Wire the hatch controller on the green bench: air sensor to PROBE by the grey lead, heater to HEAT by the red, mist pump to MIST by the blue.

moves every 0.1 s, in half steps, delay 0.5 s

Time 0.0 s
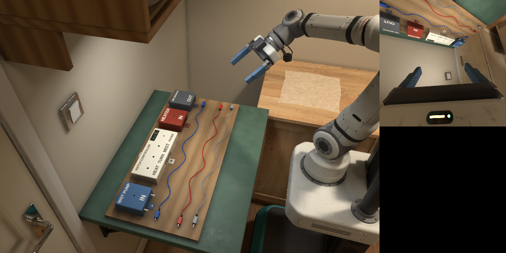C545 R535662472424559474531497405110e631609412

hold
R500504500
R500512500e500512500
R500526500e500528500
R500538500e500540500
R500548500e500542500
R500552500e498542502
R500548500e500542500
R500542500e500542500
R500540500e500542500
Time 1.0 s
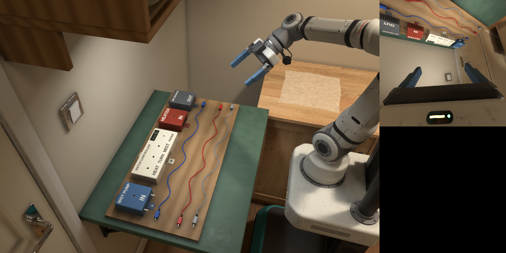C545 R535667472424559474531497405110e631613412

R500542500e500542500
R500540500e500542500
R500540500e500542500
R500542500e500542500
R500542500e500542500
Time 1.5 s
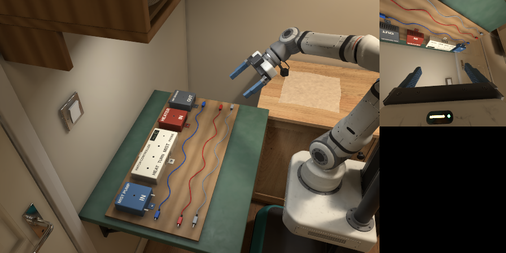C545 R535679472424559474531497405110e631624413

R500542500e500542500
R500540500e500542500
R500540500e500542500
R500540500e500542500
R500534500e500542500
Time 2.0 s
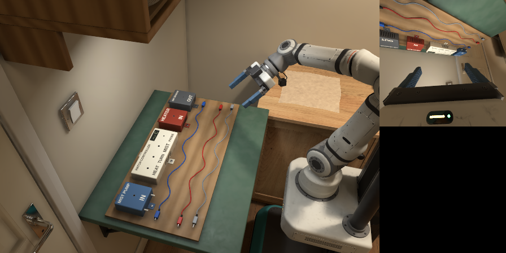C545 R535689472424559474531497405110e631633413

R500524502e502538498
hold
hold
hold
hold
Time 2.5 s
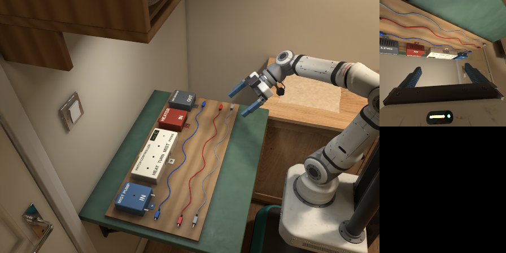C545 R535700472424559474531497405110e631644413

hold
R498502502507498503460
R499504506515494505460
R498504511524492506460
R498504513528492507460
R498504513532490506460
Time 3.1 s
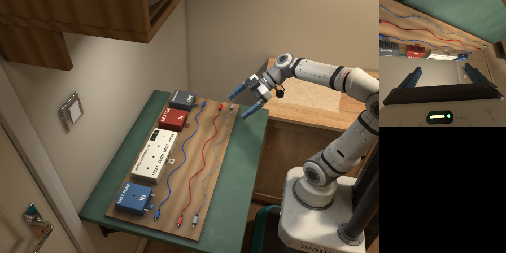C545 R535702472424559474531497405110e631649412

R499504515536490505461
R497504517538488505500
R499504516538488505500
R497506517538488505500
R499506515535488503500
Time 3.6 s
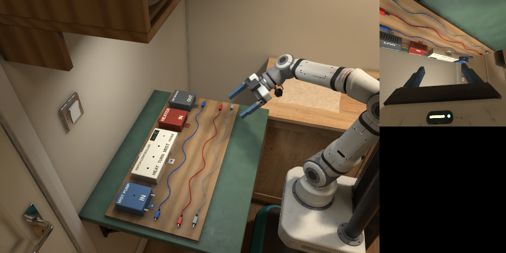C545 R535702474422559479535513407089e632649412

R500504508523492502500
R501500504
hold
hold
hold
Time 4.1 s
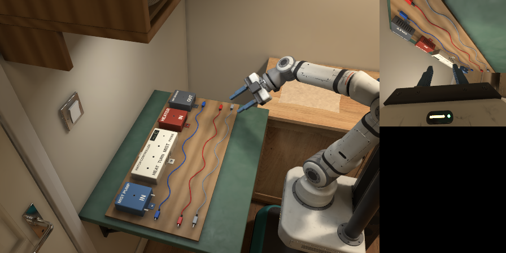C545 R534704478421561492543546423050e634650410

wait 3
R490508520506498499500
R479516537514496499500
R479516539522492500500
R489510525533488500500
R493504516536486499500
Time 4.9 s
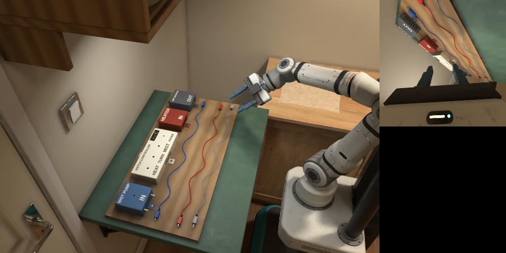C545 R534704479421561494545551427050e635650409

R495506515538486499500
R495506515538488497500
R496506513538488495500
R496504513537486493500
R497504515537486493500
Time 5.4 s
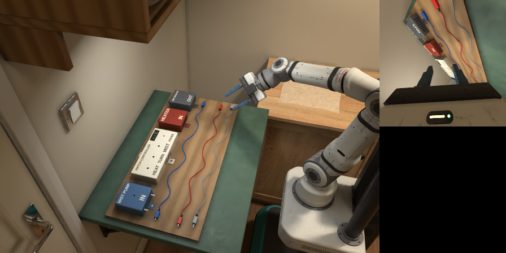C545 R531707486421562500550564441050e631648414

R497504515537486491500
R497506515537486491500
R497504515537486489500
R497504515537486489500
R497504515536486487500
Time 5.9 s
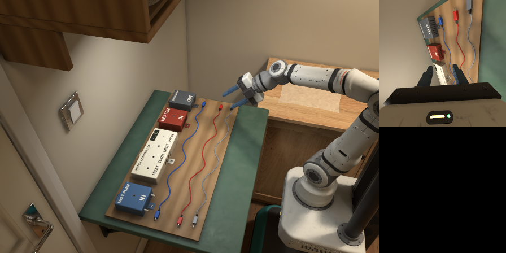C545 R529708490423563512558576472050e633648415

R499506515534486485500
R499504515533486483500
R499504515533484483500
R499504515533484483500
R501506516533486481500
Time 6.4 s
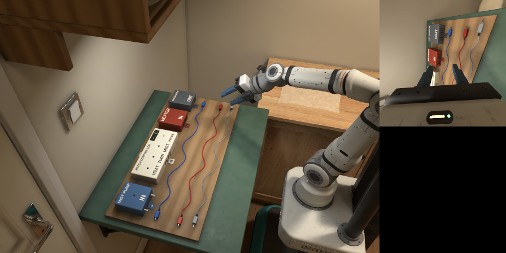C545 R529709493427564524566575505050e635648416

R501506516533486479500
R501504516531484480500
R501504516531484480500
R501504516530484478500
R503506516530486476500
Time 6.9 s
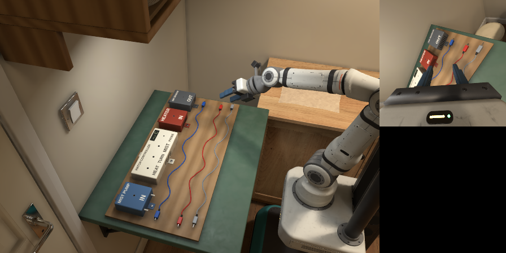C545 R528710498433565536574555538050e635648418

R503504516528486476500
R503504516528484474500
R503504516528484474500
R503504516525484473500
R505502515525484473500
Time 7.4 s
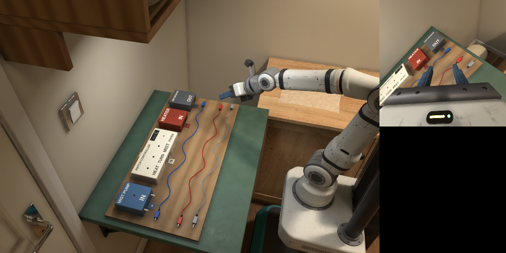C545 R528712502440566545575527560050e634647421

R503502516523484473500
R505504513523484471500
R505504515522484469500
R505504515520484469500
R505502515519482470500
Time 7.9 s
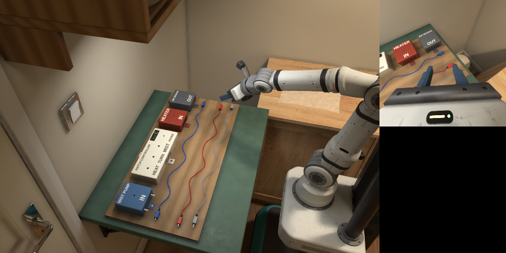C545 R529712505448567552569497572050e632647423

R507502513518482468500
R507504513518482468500
R507504513518484468500
R507504515516484468500
R507504513514482467500
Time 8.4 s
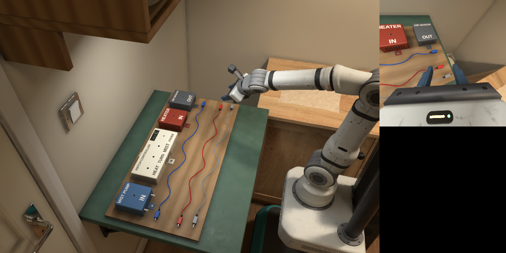C545 R530714509458569560550463578050e629646426

R507504513513482465500
R507504513513482465500
R507506513511482465500
R506508511510482466500
R506508511508482466500
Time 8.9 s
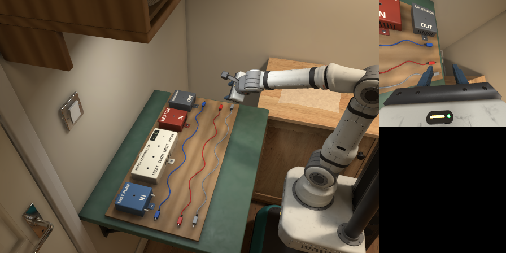C545 R532715513469570565524440576050e625646429

R506506511508482466500
R506508511507482464500
R506510509505482464500
R506510509503482465500
R506510509503482465500
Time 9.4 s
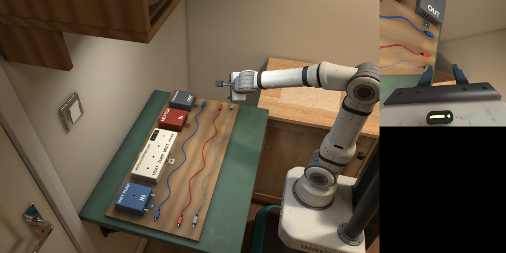C545 R533716515479570568494430571050e622645431

R505510507503482465500
R505512505501482465500
R505512505499480464500
R505512503497480464500
R505512503497480464500
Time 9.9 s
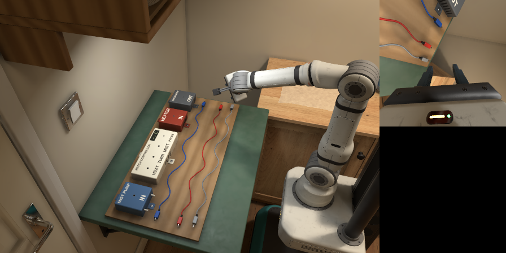C545 R535719518491572569458435562050e615645435

R505512503497480466500
R502514502495480466500
R502514502493482465500
R504512499493482465500
R504512499491480467500
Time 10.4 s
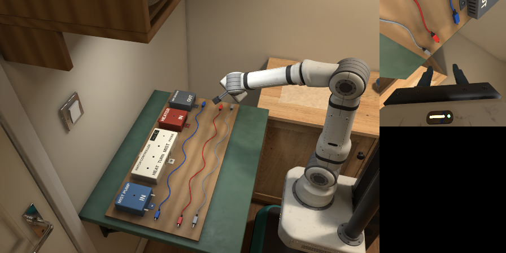C545 R536722519503573569429453552050e610645438

R504512499490482469500
R502512500490484471500
R502510500493486477500
R504508499495488483500
R502512500
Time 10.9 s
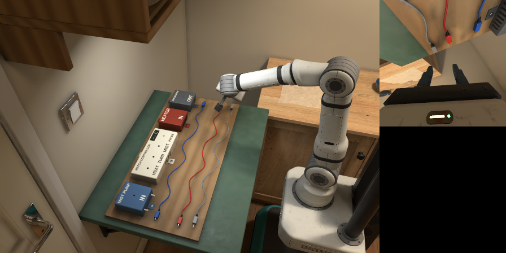C545 R537726520513574566410481539050e604646441

R500516500
R500514500
R500510500
R500506500
hold
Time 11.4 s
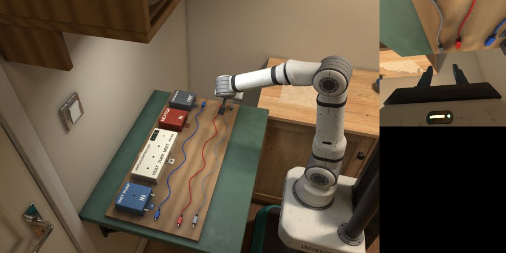C545 R537728520520574564404500529050e601647443

hold
R500500500
hold
hold
R502516500500498500482
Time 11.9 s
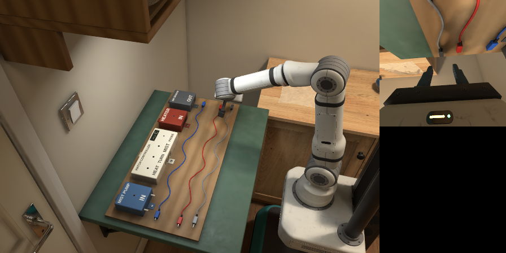C545 R537731520520574564404500530050e599647443

R502532500
R502542500500498498500
R502544500
R502536500500498500500
R502526500
R500512500
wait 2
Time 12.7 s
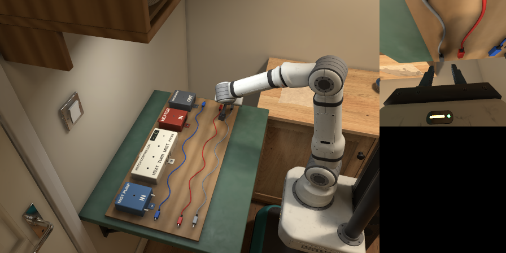C545 R538738520520574564404501528035e597648445

R500500500500500500468
hold
hold
hold
hold
hold
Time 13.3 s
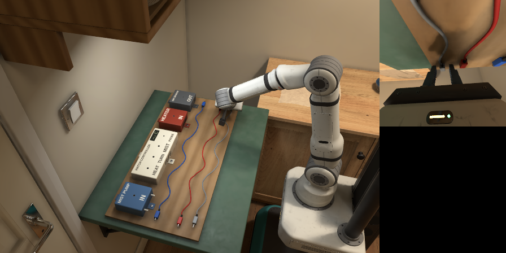C545 R538742520519574565404500528031e595648446

hold
hold
R498480500501502504500
R496458501500504510500
R494450501502508520500
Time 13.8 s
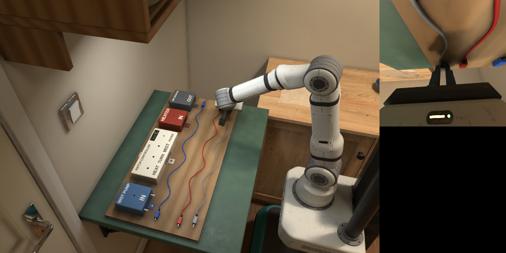C545 R538742520519574565404500528012e595648446

R494456501503510528500
R492458502502514532500
R492454502501516535500
R488454502499516537500
R486456503497516537500
R480456504497516535500
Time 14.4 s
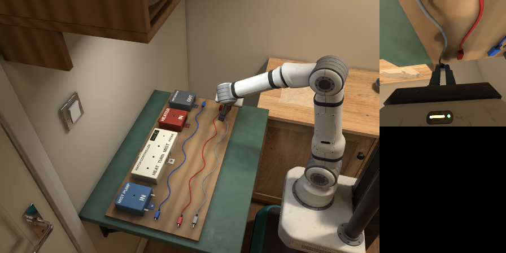C545 R537736520515575564405493531012e599647444

R474458503495516536500
R468462504495518536500
R465466507493518536500
R459472508490518534500
R457476509490518534500
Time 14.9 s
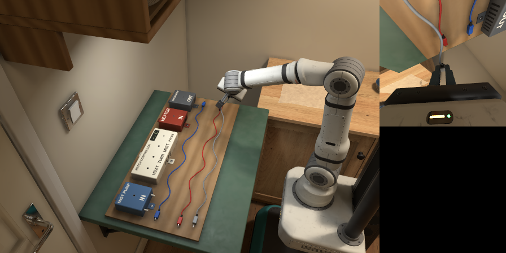C545 R534723520498578563419463544012e610645438

R453482507490518534500
R451486510488518533500
R449490510486518533500
R449492510486518533500
R449494508486518533500
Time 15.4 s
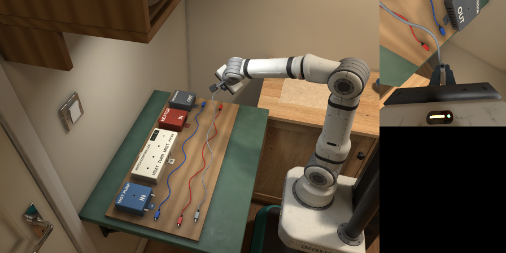C545 R525714522483579559442444559012e610645439

R449494508484516532500
R449496508484516532500
R451494508482516532500
R451496508482516532500
R451496510480516531500
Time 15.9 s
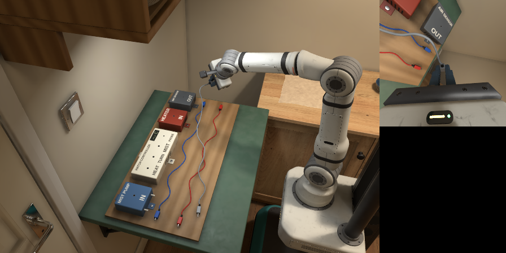C545 R512711524469579553470439573012e605646442

R451500508477516529500
R451504508477516529500
R453510507477514529500
R456514505475512529500
R464522503473512528500
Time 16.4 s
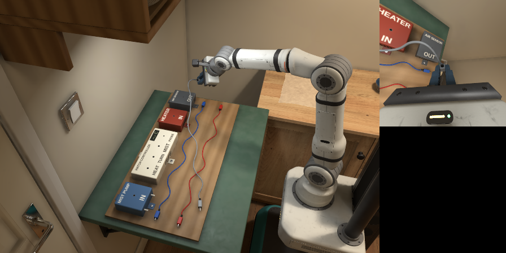C545 R499710526454576546498448585012e599647447

R470530502472512526500
R480536500472512524500
R489534496474510522500
R495528497477508517500
R498524498482506512500
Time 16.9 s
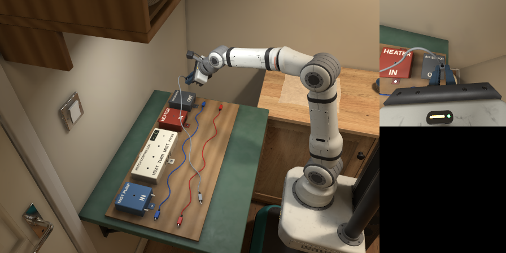C545 R488711527442573537519467593012e594649451

R498520498489502506500
R500518498496500503500
R502516498
R502512500
R500506500
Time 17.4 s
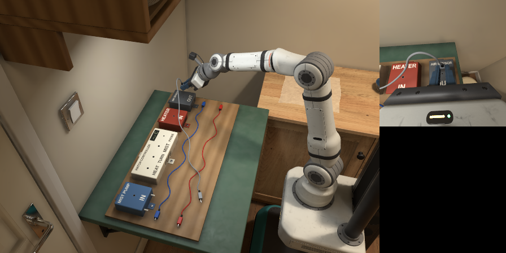C545 R483720527432568527532495595012e591651456

hold
hold
hold
hold
R502502500
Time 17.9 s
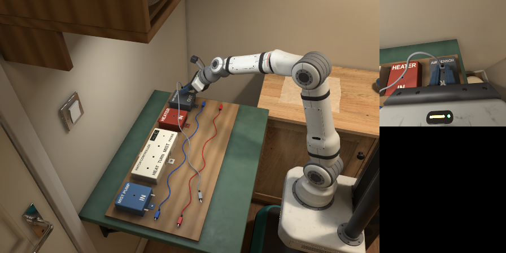C545 R483724527430567524533500594012e590651457

R502506500
R504510499
R502512500
R502512500
R500512500
R500512500
R500514500
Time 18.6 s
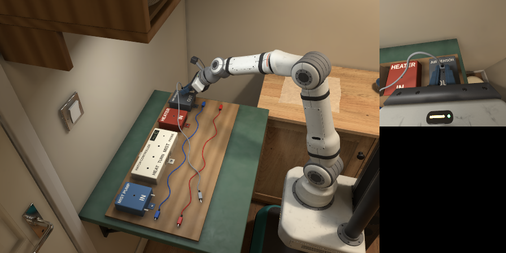C545 R483725527430567524533500594012e590652458

R498516500
R498516500
R498518500
R498522500
R498524500
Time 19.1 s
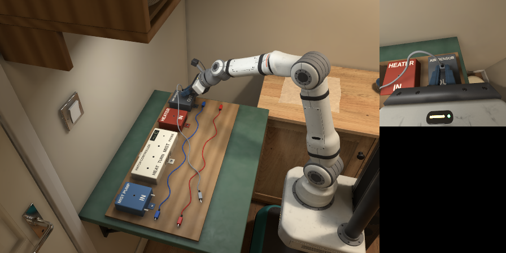C545 R484728527430567525533500594012e589652458

hold
hold
R498510500
R498506500
R498502500
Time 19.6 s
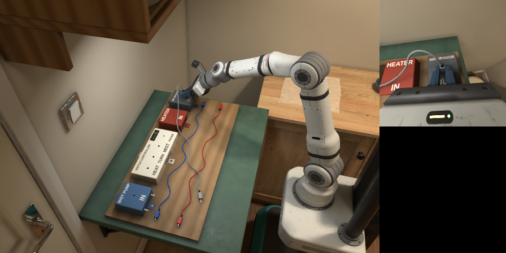C545 R484729527429566525533500594012e589652458

R498498500
hold
hold
hold
R498496500500500502520
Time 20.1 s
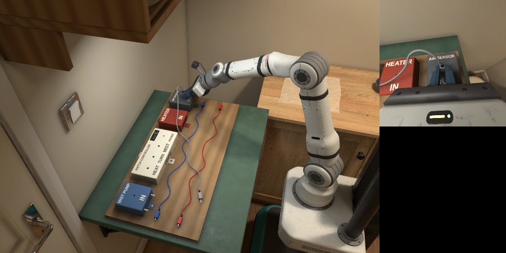C545 R484730527430567525533500594012e589652459

hold
hold
hold
hold
hold
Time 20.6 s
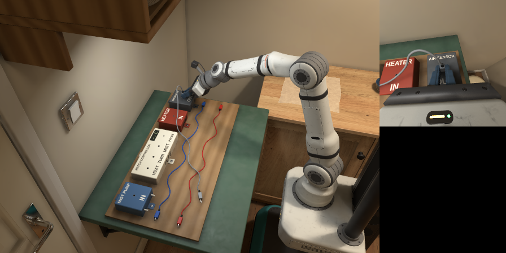C545 R484730527430567524533500594012e589652459

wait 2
R517486493
R534468487
R549450480494500501500
R553442477486500501500
R556434473476502501500
R555426471465502501500
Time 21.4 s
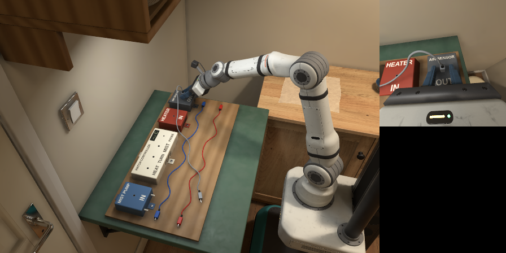C545 R483730527430567524533500594032e589652459

R549418470461504498500
R543414469460504496500
R537414458460504494500
R530420443460504492500
R517440421461504489500
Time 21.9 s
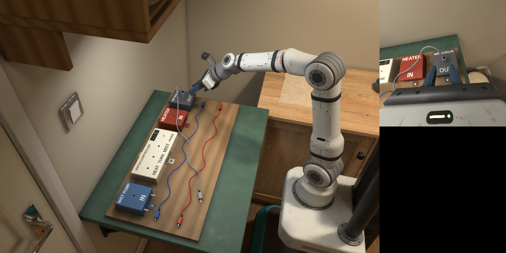C545 R495717522429568519533509594032e600648451

R505460401463506487500
R495484391462506485500
R490496386464506483500
R487506382464506481500
R487508380466508480500
